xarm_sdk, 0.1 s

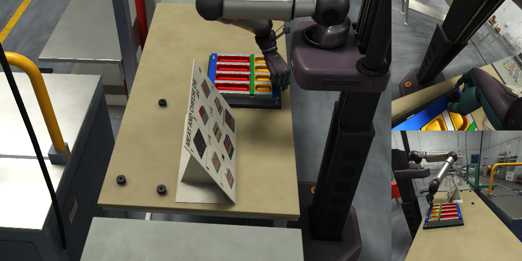R 163 -159 924, 1 0 -100, -60 80 0, 28, tips 14 15 125, 15 72 126, 6 43 72, -10 41 64, -21 39 58. Base. Camera 324 1269 2058, 9 -71 -70, -100 -9 -3
arm.set_servo_cartesian([163.1, -158.9, 924.1, -179.8, 0.2, -142.9])
arm.set_gripper_position(245)
arm.move_thumb(14.1, 15.0, 125.1)
arm.move_index(15.0, 72.4, 125.5)
arm.move_middle(6.4, 43.1, 72.3)
arm.move_ring(-9.7, 41.2, 63.7)
arm.move_little(-21.2, 39.1, 58.2)
base.move(0.0, 0.0, 0.0)

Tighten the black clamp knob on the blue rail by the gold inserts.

arm.set_servo_cartesian([145.7, -153.7, 924.9, -179.8, -0.1, -138.4])
arm.set_gripper_position(133)
arm.move_thumb(15.2, 22.5, 124.1)
arm.move_index(15.0, 71.7, 125.5)
arm.move_middle(6.4, 43.0, 73.7)
arm.move_ring(-9.7, 41.0, 65.3)
arm.move_little(-21.1, 39.2, 58.8)
base.move(-0.1, -0.1, 0.0)
